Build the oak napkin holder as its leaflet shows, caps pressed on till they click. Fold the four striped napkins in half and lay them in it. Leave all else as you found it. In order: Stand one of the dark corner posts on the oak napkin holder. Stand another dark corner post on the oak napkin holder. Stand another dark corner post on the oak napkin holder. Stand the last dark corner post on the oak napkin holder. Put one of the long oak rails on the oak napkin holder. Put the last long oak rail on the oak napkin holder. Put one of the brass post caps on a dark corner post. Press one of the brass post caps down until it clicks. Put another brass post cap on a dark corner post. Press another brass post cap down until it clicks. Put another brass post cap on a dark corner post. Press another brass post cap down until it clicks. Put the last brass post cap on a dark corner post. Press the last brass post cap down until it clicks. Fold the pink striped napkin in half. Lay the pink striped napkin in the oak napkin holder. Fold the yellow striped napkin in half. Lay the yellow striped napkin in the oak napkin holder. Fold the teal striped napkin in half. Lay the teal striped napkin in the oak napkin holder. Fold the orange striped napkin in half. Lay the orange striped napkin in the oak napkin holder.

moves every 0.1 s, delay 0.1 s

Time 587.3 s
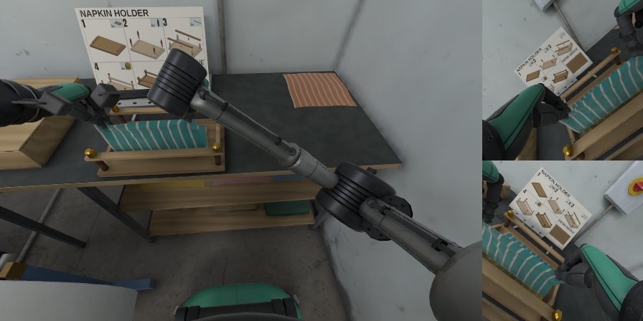C553 R469577339495598521482478596000t516544625i524549625m508550626r490543556l478542551e549576288 L418578336502597522495522403000t514454625i524447626m505446626r490457556l478458551e372538228 E496544

hold
hold
R501499500
hold
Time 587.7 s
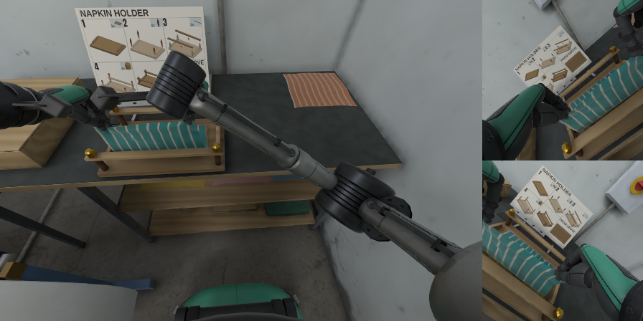C553 R470577339496598520481479596000t516544625i524549625m508550626r490543556l478542551e549576288 L418579335502598521495521402000t514454625i524447626m505446626r490457556l478458551e372538228 E496544

hold
L500500500e500495501
Le499491500
hold
hold
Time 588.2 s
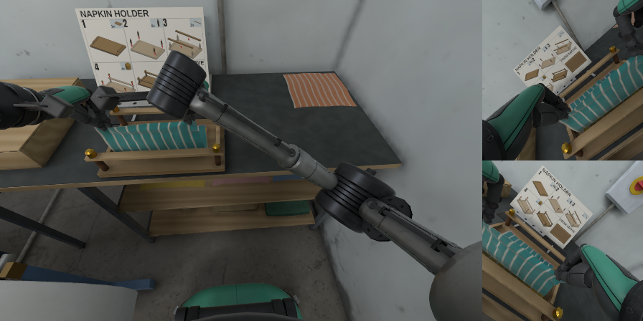C553 R470577339496598520481479596000t516544625i524549625m508550626r490543556l478542551e549576288 L418579335502598521495521402000t514454625i524447626m505446626r490457556l478458551e372536228 E496544

Le499497500
hold
hold
Le499498501
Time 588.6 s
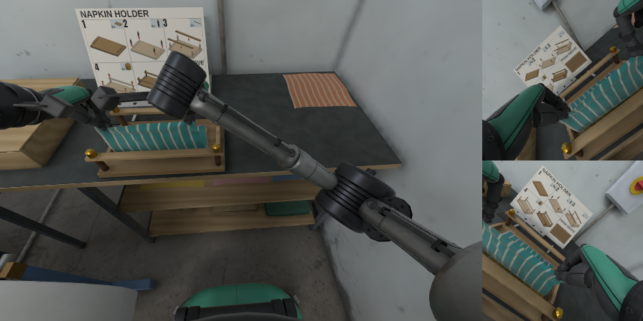C553 R470577339496598520482479596000t516544625i524549625m508550626r490543556l478542551e549576288 L418579335502598521495521402000t514454625i524447626m505446626r490457556l478458551e372535228 E496544

hold
Le499497501
hold
Le499498501
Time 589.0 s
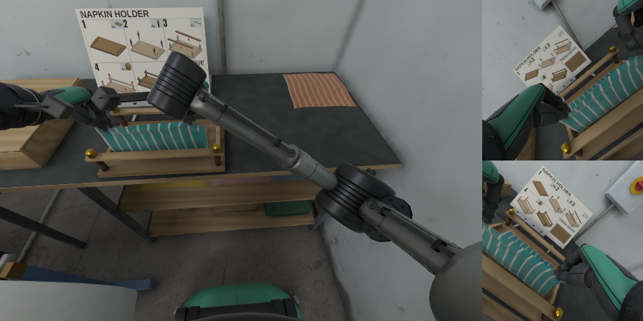C553 R470577339496598520482479596000t516544625i524549625m508550626r490543556l478542551e549576288 L418579335502598521495521402000t514454625i524447626m505446626r490457556l478458551e372534228 E496544

Le499498501
hold
L499500500500500501500e499499501
Le499499501
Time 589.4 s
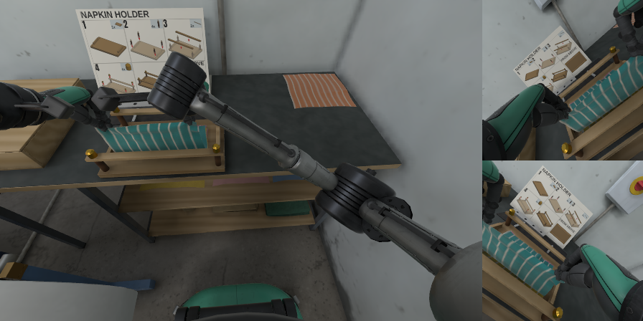C553 R470578339496598520482479596000t516544625i524549625m508550626r490543556l478542551e549576288 L418579335502598521495521402000t514454625i524447626m505446626r490457556l478458551e372534229 E496544

Le499498501
Le499498500
Le499499500
Le499499500
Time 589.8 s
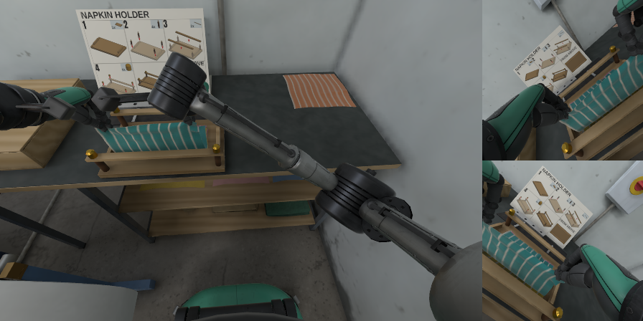C553 R470578339496598520482479596000t516544625i524549625m508550626r490543556l478542551e549576288 L418579336501598521495521402000t514454625i524447626m505446626r490457556l478458551e372533229 E496544

Le499499500
L499499500e499499500
Le499499500
Le499499500
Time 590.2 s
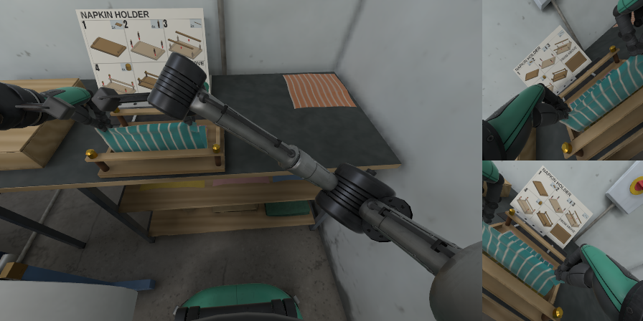C553 R470578339496598520482479596000t516544625i524549625m508550626r490543556l478542551e549576288 L418579335501598521495521402000t514454625i524447626m505446626r490457556l478458551e372533229 E496544

Le499499500
L499500500e499500501
Le499499501
Le499499501
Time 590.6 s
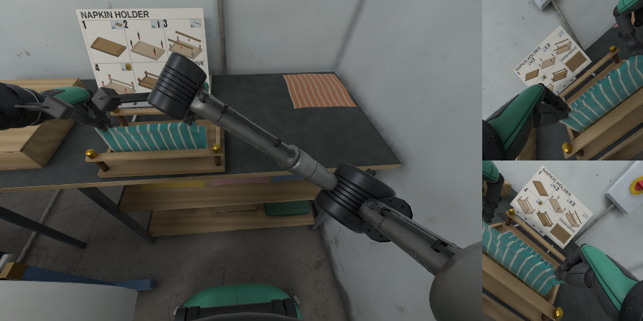C553 R470578339496598520482479596000t516544625i524549625m508550626r490543556l478542551e549576288 L418579335501598521495521402000t514454625i524447626m505446626r490457556l478458551e372532229 E496544

Le499499501
hold
hold
hold
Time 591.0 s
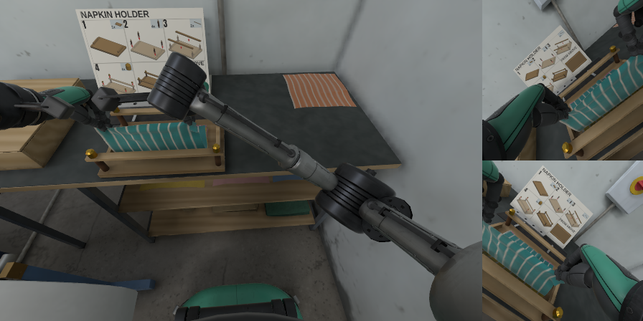C553 R470578339496598520482479596000t516544625i524549625m508550626r490543556l478542551e549576288 L418579335501598521495521402000t514454625i524447626m505446626r490457556l478458551e372532229 E496544

R500501502 L499501502
R500502504 L499502504
R500504506501500500500 L499504506
R500505509 L498506508
R500508511 L498508511501500500500
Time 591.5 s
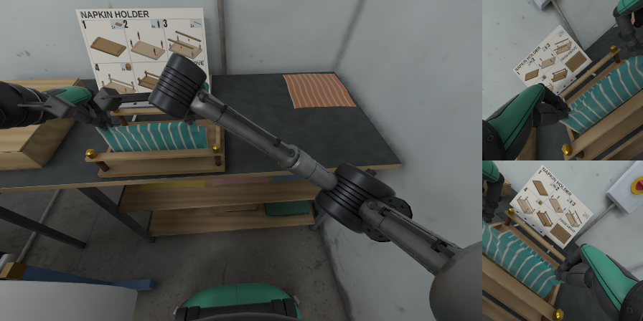C553 R469578340496598521482479596000t516544625i524549625m508550626r490543556l478542551e549576288 L418580337501598521495521402000t514454625i524447626m505446626r490457556l478458551e372532230 E496544

R499509513501500500500 L498509513
R499509513 L498509513501500500500
R499510513 L498510512
R500511511 L498511511
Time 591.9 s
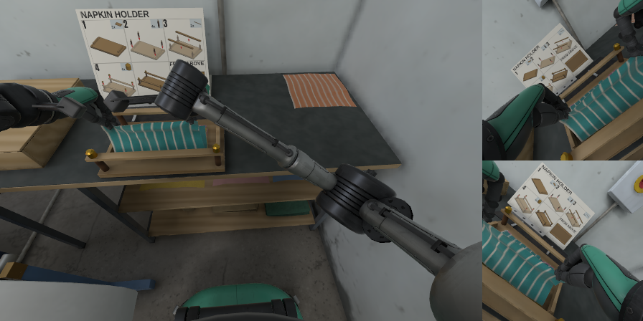C553 R469582345496598521481478596000t516544625i524549625m508550626r490543556l478542551e550577288 L417583342502597522495522403000t514454625i524447626m505446626r490457556l478458551e372532234 E496544

R500511510 L498511510
R500511510 L499511510
R500511511 L499511510
R499511511 L498511510
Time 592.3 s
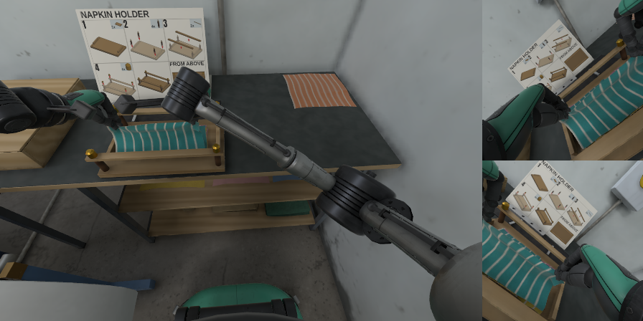C553 R469587349496598521481478596000t516544625i524549625m508550626r490543556l478542551e550577287 L417588346502597522494522403000t514454625i524447626m505446626r490457556l478458551e373533238 E496544

R499511510 L498511510
R500511509 L498511509
R500511509 L499511508
R500510508 L499510507
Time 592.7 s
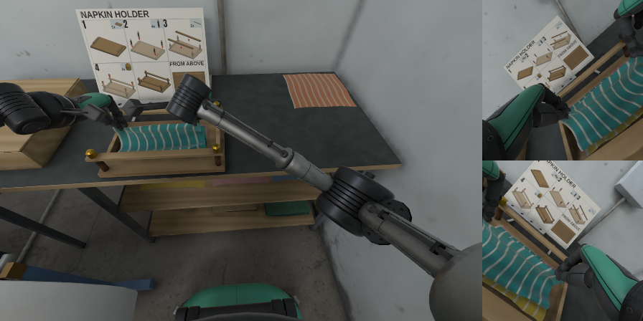C553 R468592353496598522481478596000t516544625i524549625m508550626r490543556l478542551e549578287 L416592350502597522494522403000t514454625i524447626m505446626r490457556l478458551e374534242 E496544

R500509507 L499509506
R500508506 L498508506500499500500
R500508506 L499508505
R501509506 L499509505
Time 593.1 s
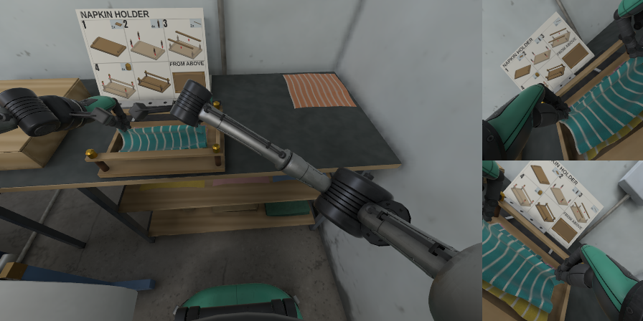C553 R468596356496598522481478596000t516544625i524549625m508550626r490543556l478542551e549578287 L416596352502597522495522403000t514454625i524447626m505446626r490457556l478458551e375535245 E496544

R501509507501499500500 L499509505
R501509507 L499509505500499501500
R500508506 L499508505
R500507505 L499507505
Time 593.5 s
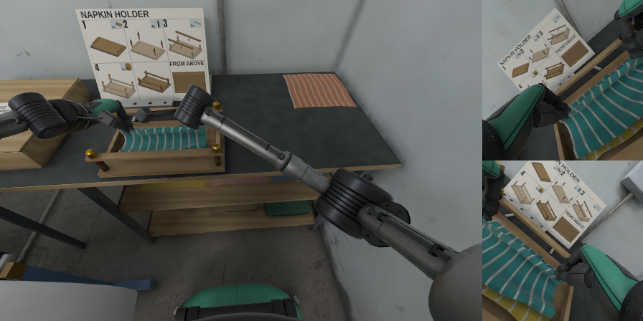C553 R468599359496597522480477595000t516544625i524549625m508550626r490543556l478542551e549578286 L416599355501597522496522403000t514454625i524447626m505446626r490457556l478458551e376536247 E496544

R500506505 L499506504
R501504504 L499505502
R501503503 L499504501
L499502501
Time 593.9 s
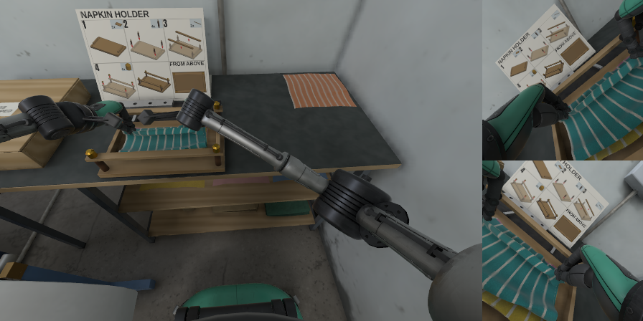C553 R467602360496597522480477595000t516544625i524549625m508550626r490543556l478542551e548579286 L416602356501597522496522403000t514454625i524447626m505446626r490457556l478458551e376537249 E496544

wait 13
R501500501
L500500501
R501500502500499500500 L499501501
R500500503 L499501502500499500500
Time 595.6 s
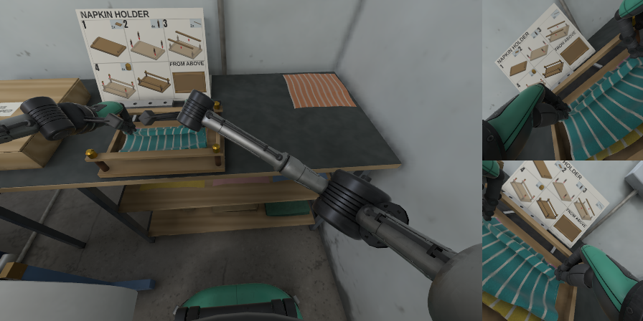C553 R467602361496597522480477595000t516544625i524549625m508550626r490543556l478542551e548579286 L416602357501597522496522403000t514454625i524447626m505446626r490457556l478458551e377537250 E496544

R500500504 L499501502
R500500504 L499501503
R501501504 L499501503
R501501504 L499501503
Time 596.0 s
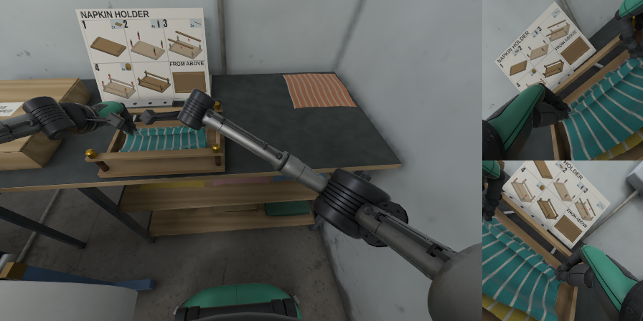C553 R467603362495597522480477595000t516544625i524549625m508550626r490543556l478542551e548578286 L416603357501597522497522403000t514454625i524447626m505446626r490457556l478458551e377537250 E496544

R500500503e501496503 L499501502e501497503
R500500503 L499501502
hold
R501500502500499500500
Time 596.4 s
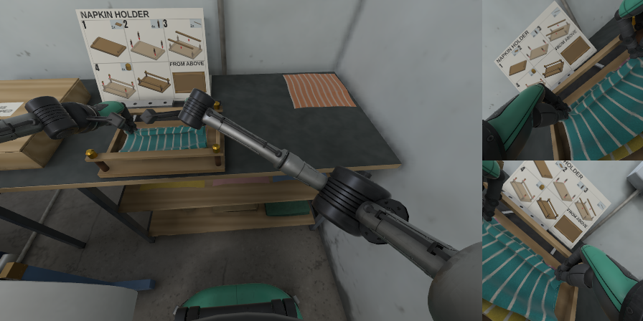C553 R467603363495597522480477595000t516544625i524549625m508550626r490543556l478542551e548577287 L416603358501597523497523403000t514454625i524447626m505446626r490457556l478458551e377537251 E496544

hold
R501499501500500500500
hold
hold
hold
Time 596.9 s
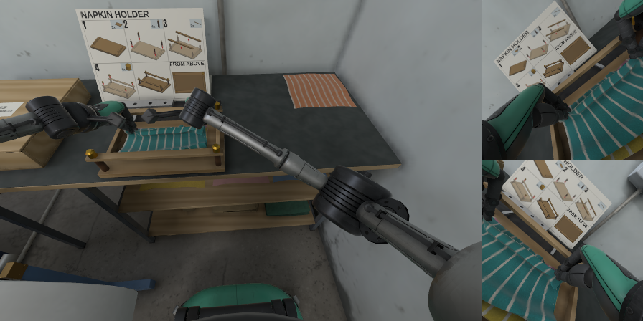C553 R467604363495597522479478595000t516544625i524549625m508550626r490543556l478542551e548577287 L416603359501597523497523403000t514454625i524447626m505446626r490457556l478458551e377537252 E496544

hold
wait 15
R501499501501500500500 L499500500501499500500
R501500501502500500500
R501500501503500501500 L499501500502500501500
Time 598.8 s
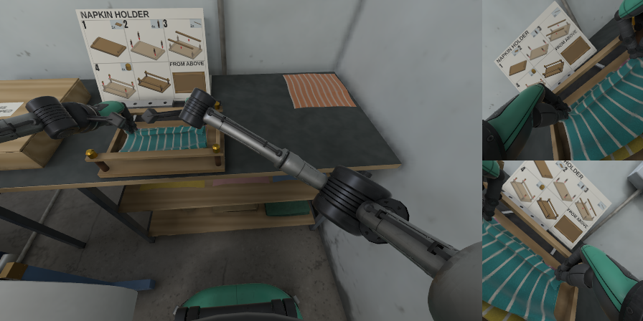C553 R467603364495597522479477595000t516544625i524549625m508550626r490543556l478542551e548577287 L416603359501597523497523403000t514454625i524447626m505446626r490457556l478458551e377537251 E496544

R500500501504501501500 L499501500503501501500
R501500502506501501500 L499501500504501500500
R501501503507500501500 L499500500504500500500
R501501503508500501500 L499501500504500500500
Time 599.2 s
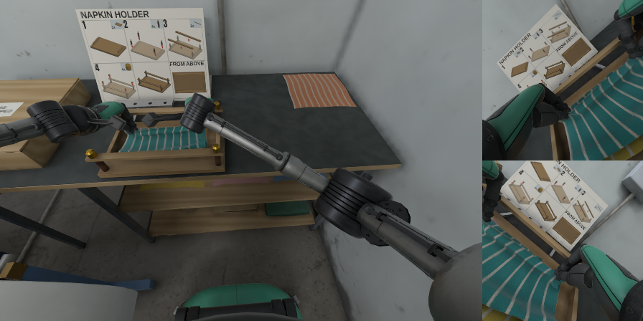C553 R467604364494596527480473594000t516544625i524549625m508550626r490543556l478542551e549578286 L415604359501597526497526403000t514454625i524447626m505446626r490457556l478458551e377538250 E496544

R501500503508501502500 L499501500504500500500
R501500502506501502500 L499501500504500500500
R501500502505500501500 L499501500503500500500
R501501502504500500500 L499500500502500500500
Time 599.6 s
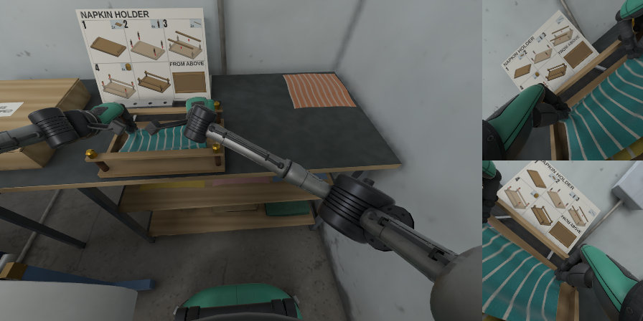C553 R467604365492593537481462591000t516544625i524549625m508550626r490543556l478542551e551580285 L415604359501595532497532405000t514454625i524447626m505446626r490457556l478458551e377539249 E496544

R501501502503500500500 L499500500502500500500
R501500501502501500500
hold
hold
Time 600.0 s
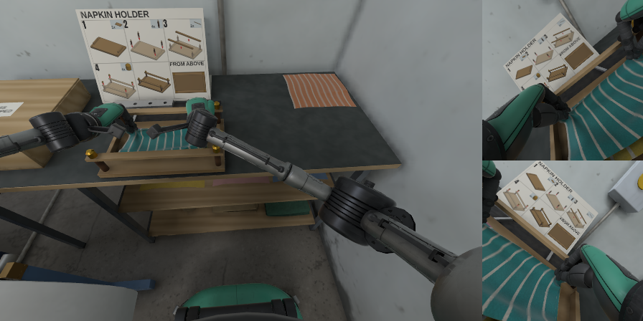C553 R467604366492591541481458589000t516544625i524549625m508550626r490543556l478542551e551581284 L415604359502594535497535406000t514454625i524447626m505446626r490457556l478458551e376540249 E496544

hold
Rt502522491i498493497m498490494r500500501 Lt503480492i497511495m501511494r500500501l500501501
R502499500t500508496i500503500m499500497r500499502l500500502 Lt502494497i499501499m501503497r500501504l501502502
R502498499t499491499i500509501m499510499r500499505l501497505 L499499500t501511499i499492499m501493498r500502509l501501505
Rt499485499i500514501m499515500r500498505l501497508 Lt500517500i500486500m500491499r500501506l501502505
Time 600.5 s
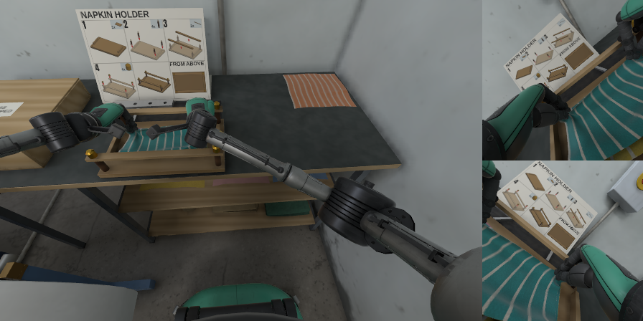C553 R467604366492591541482458589000t516544625i524550625m508550626r490543557l478542551e551581284 L415604359502594535497535406000t515454625i524447626m506445626r490458557l478459552e376540249 E496544

R501498499t499483499i500511498m499515500l501498506 Lt500519499i499489498m500490499
Ri500512498m499508500r500500502 Lt499512500i500494499m500494500r500500502l500500502
R499499498t500496500i500506499m499502500r500500502l500500502 Lt500504500m500498500r500500502l500500502
R499499498i500503501r500500502l500500501 L501499500i500501500
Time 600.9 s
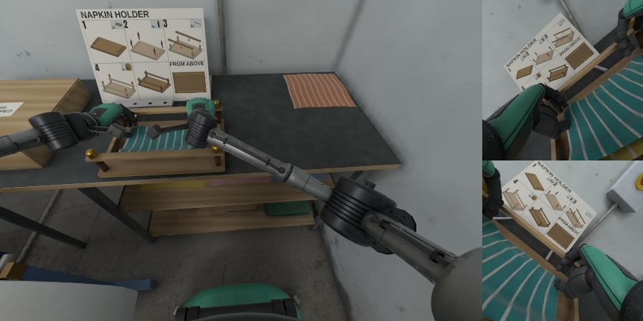C553 R467604365492591541482458589019t515529624i524561625m507565625r490541562l479539559e552581284 L415604359501594535497535406022t515471624i524434625m506435625r490459563l479461557e376539248 E496544

Rm500499500r500500502 Lt500498500r500501501l500500502
Rt500501500r500500502 Lm500501500r500501501
Lt500499500l500500501
Rr500499501
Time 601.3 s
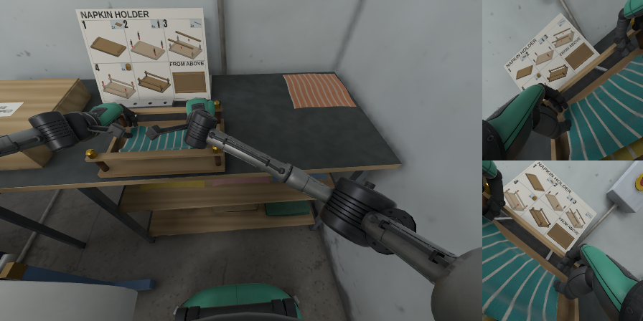C553 R467603365492591541482458589021t515529624i524564626m506565625r490541564l478539560e551581284 L415604359501594535497535406021t515471624i524435625m506435625r490460565l478460559e376539249 E496544

Rr500499501
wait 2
R500497499t500494500i500506500m500506500 L500498499
R500495498t500488500i500512500m500512500 L500495499
R501492497t500486500i500514500m500514500 L500492499
R501490496 L500489499
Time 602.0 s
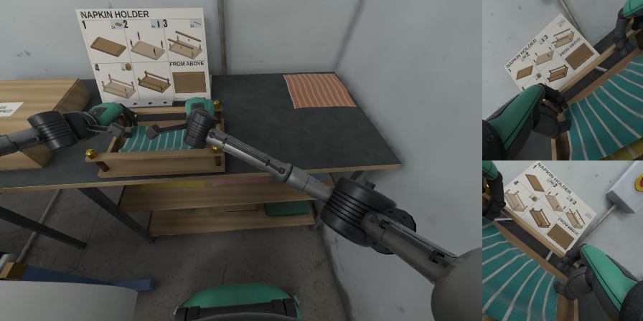C553 R467603365492591541482458589030t515524624i524569626m506569625r490540566l479539560e552581284 L415603359501594535497535406020t515471624i524435625m506436625r490460566l478460559e376539248 E496544

R501487495m500505500 L500487499
R501485495 L500484499
R502483495 L501482498
R503481495501501500500 L502480496501501500500
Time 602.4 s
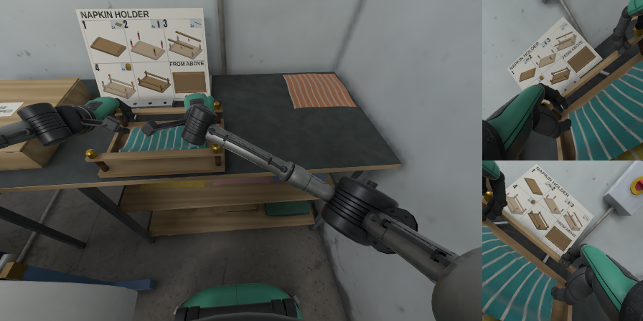C553 R467598363492591541482458589050t515514624i524579626m506579625r490540566l479539560e552581284 L415598359501594535497535406020t515471624i524435625m506436625r490460566l478460559e376538247 E496544

R507476496503502501500e506496504 L502477495502501500500
R511472497504503501500e508495505 L504475494503501500500
R515472500505504501500e509495504 L504473494503502500500
R518474503505504501500 L505475493502502500500
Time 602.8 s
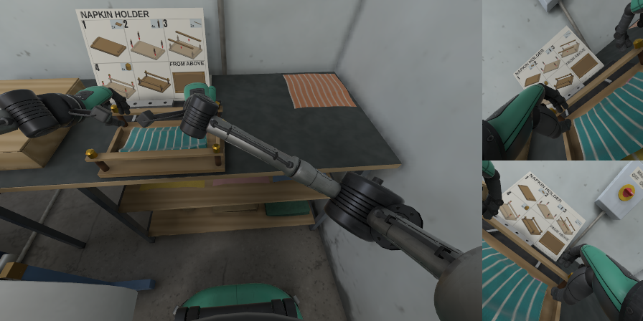C553 R470588361492589545484455588050t515514624i524579626m506579625r490540566l479539560e555579286 L416589357502593537496537407020t515471624i524435625m506436625r490460566l478460559e374535243 E496544

R525480509504505500500 L504477494502501500500
R532486516503505500500 L503481495502501500500
R537494521502505500500 L502485497
R539499524501504500500 L502490497501501500500
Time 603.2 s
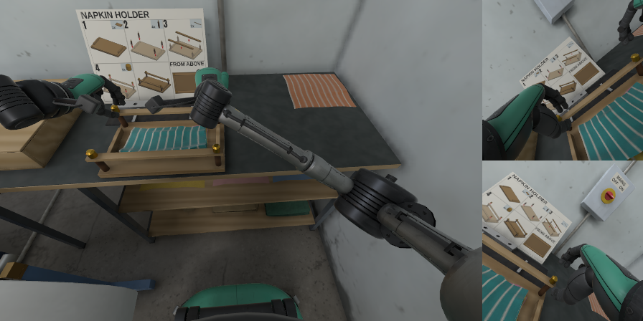C553 R480580365494586550490449586050t515514624i524579626m506579625r490540566l479539560e560578287 L418579355503592540494540409020t515471624i524435625m506436625r490460566l478460559e373534240 E496544

R539502525501504500500e523496500 L501495498
R539502525502504500500e523495500
R540502525502505500500e521496499
R539503524502505500500e518497497
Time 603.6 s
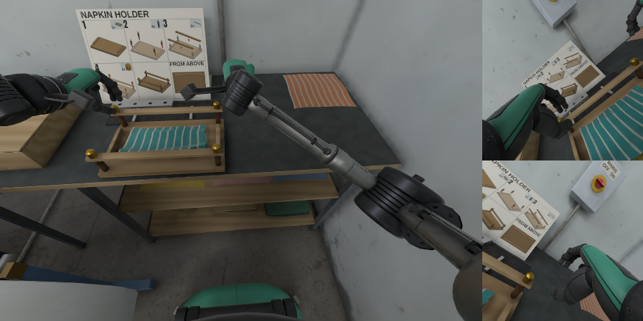C553 R496580375498585552495448585050t515514624i524579626m506579625r490540566l479539560e569577286 L418576354503591541493541409020t515471624i524435625m506436625r490460566l478460559e373533239 E496544

R539504524502505500500e516497497
R539506524501504500500e515496497
R537508523501503500500e515497497 L501500500
R535508522501502500500e514496497
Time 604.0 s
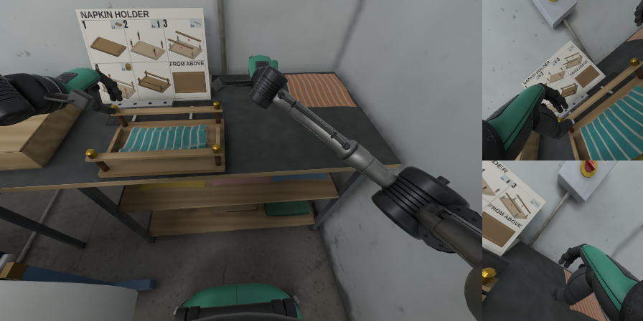C553 R512582385501584554501446584050t515514624i524579626m506579625r490540566l479539560e576576285 L418577354503591541493541409020t515471624i524435625m506436625r490460566l478460559e373533239 E496544

R535511521
R534511521500501500500
R534513520
R534512520500502500500
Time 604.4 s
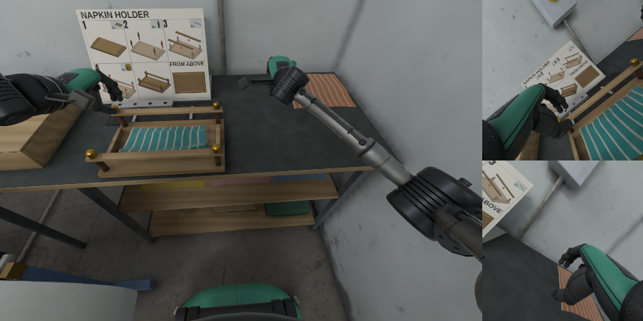C553 R527586394502584554503446584050t515514624i524579626m506579625r490540566l479539560e581574284 L418577354503591541493541409020t515471624i524435625m506436625r490460566l478460559e373533239 E496544

R534513520
R533513520
R534513520501501500500
R534513520501502500500e504493504
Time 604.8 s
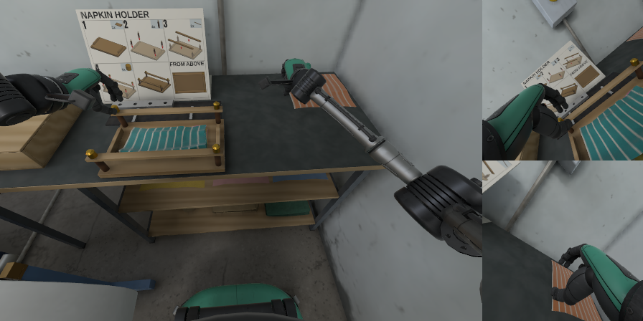C553 R541592403503584554504446584050t515514624i524579626m506579625r490540566l479539560e583573284 L418577354503591541493541409020t515471624i524435625m506436625r490460566l478460559e373533239 E496544

R532515519e501493505
R529516518500501500500
R520515513
R511514508
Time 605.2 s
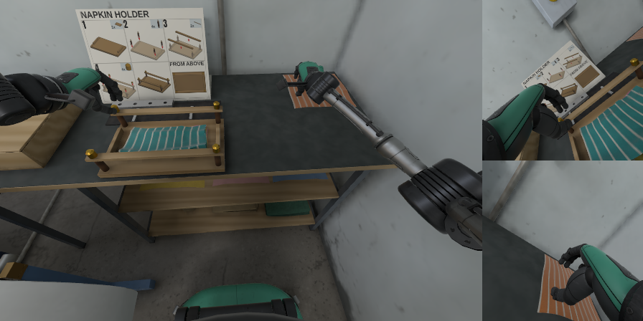C553 R554598411504584554506446584050t515514624i524579626m506579625r490540566l479539560e584570285 L418576354503591541493541409020t515471624i524435625m506436625r490460566l478460559e373533239 E496544

R506513505
R504514504
R503513503
R502511502
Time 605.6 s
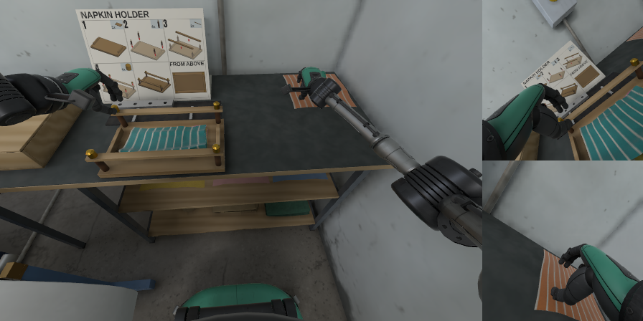C553 R558604414504584554506446584050t515514624i524579626m506579625r490540566l479539560e581570287 L418577354503591541493541409020t515471624i524435625m506436625r490460566l478460559e373533239 E496544

R502508501
R501506501
hold
hold
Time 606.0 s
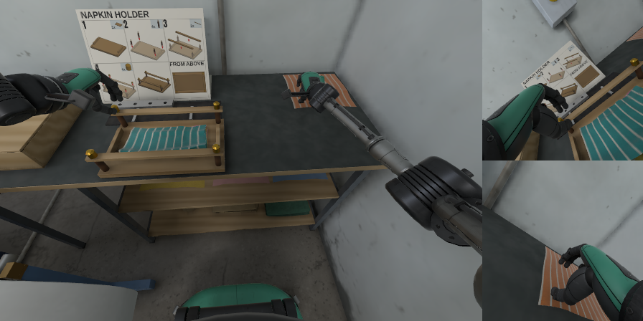C553 R559608415504584554506446584050t515514624i524579626m506579625r490540566l479539560e579571287 L418577354503591541493541409020t515471624i524435625m506436625r490460566l478460559e373533239 E496544

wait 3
R500500500
R500501501
R500502501
R501503501
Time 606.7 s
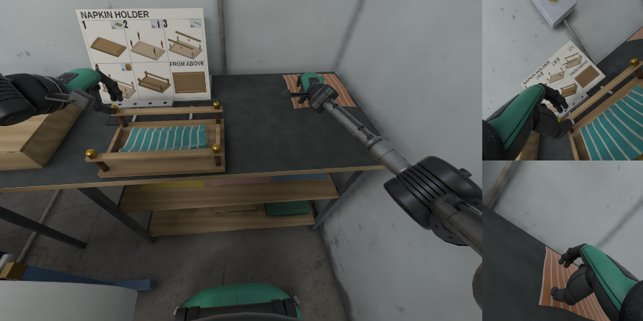C553 R559608415504584554506446584050t515514624i524579626m506579625r490540566l479539560e579571287 L418577354503591541493541409020t515471624i524435625m506436625r490460566l478460559e373533239 E496544

R500504501
R500505501
R500505502
R500504502
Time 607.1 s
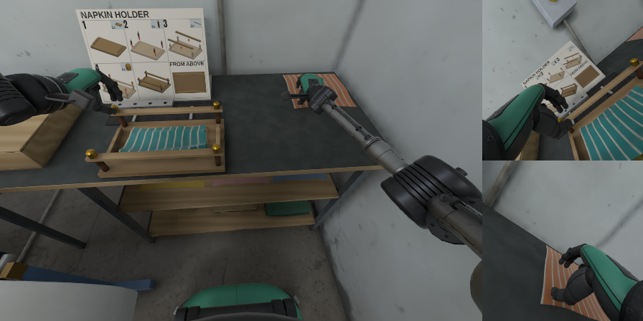C553 R559610415504584554506446584050t515514624i524579626m506579625r490540566l479539560e577571288 L418577354503591541493541409020t515471624i524435625m506436625r490460566l478460559e373533239 E496544

hold
R501503500
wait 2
R499503499t500500501
R498502498
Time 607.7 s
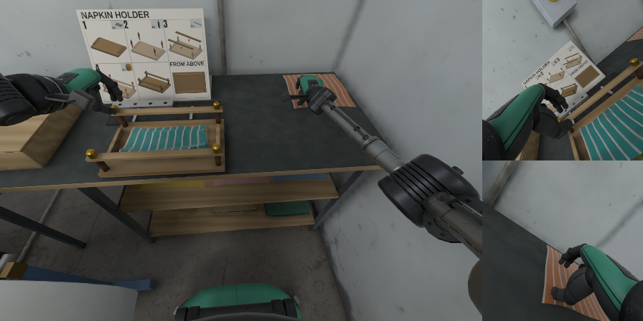C553 R559611416504584554506446584049t515515624i524579626m506579625r490540566l479539560e577571288 L418577354503591541493541409020t515471624i524435625m506436625r490460566l478460559e373533239 E496544

R497502496t501499501
R496502494
R493501491t503496500
R492501489t503494500
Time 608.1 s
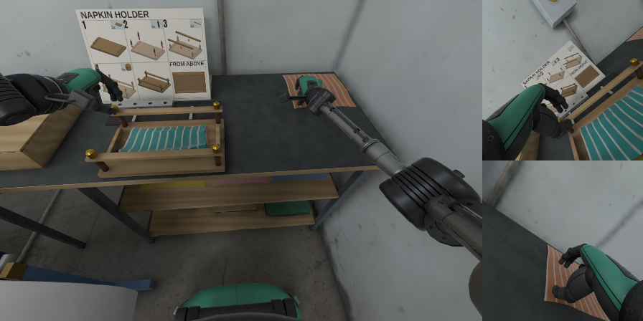C553 R558611414504584554506446584046t514518624i524579626m506579625r490540566l479539560e577572287 L418577354503591541493541409020t515471624i524435625m506436625r490460566l478460559e373533239 E496544

R491501489
R492501489t502494500
R492501489t502493501
R492501489
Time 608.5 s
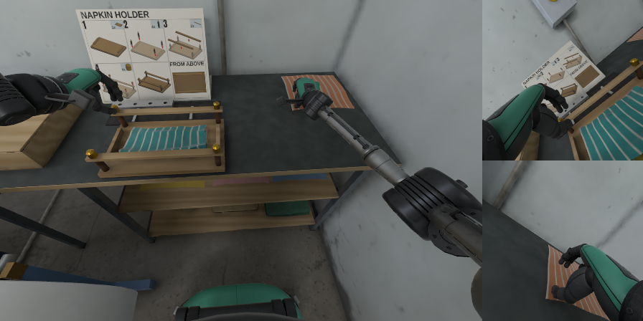C553 R554611410504584554506445584047t515517624i524579626m506579625r490540566l479539560e579575284 L418577354503591541493541409020t515471624i524435625m506436625r490460566l478460559e373533239 E496544

R491501489t501493501
R491502489t501493500
R491502489t501492500e505504494
R492502489e506503495
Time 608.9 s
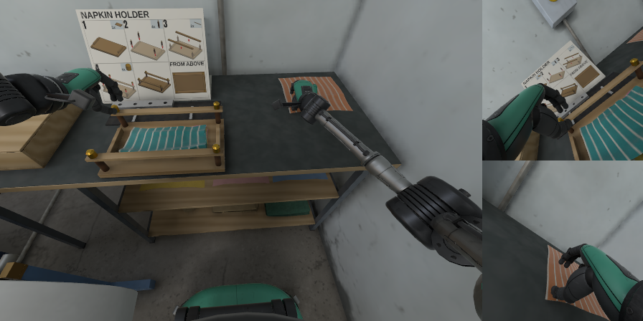C553 R551611406504584555506445583048t515516625i524579626m506579625r490540566l479539560e581578281 L418577354503591541493541409020t515471624i524435625m506436625r490460566l478460559e373533239 E496544

R492502488
R491502488
R492502490t501492500
R493502492
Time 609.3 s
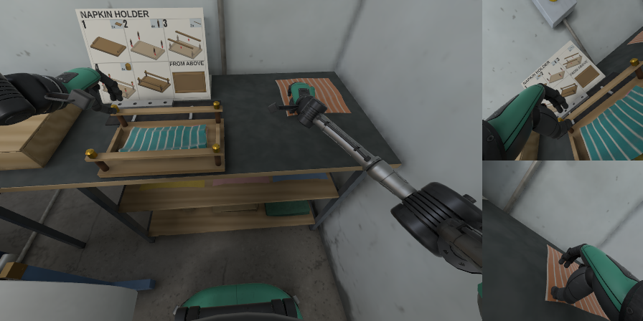C553 R548610402504584555506445583049t515515625i524579626m506579625r490540566l479539560e583579279 L418576354503591541493541409020t515471624i524435625m506436625r490460566l478460559e373533239 E496544

R495503494
R496503495t501492500
hold
hold
